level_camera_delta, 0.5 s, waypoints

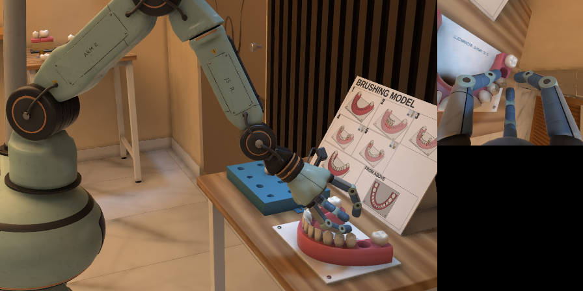R 258 554 1002, 75 65 -11, 20 -38 -90, 29, tips 0 -26 146, 14 8 144, -22 13 146. Base. Camera 658, -1 36 93, 100 2 0

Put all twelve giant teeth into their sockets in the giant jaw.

R440488681499557498517t500494500i512507503m494504500
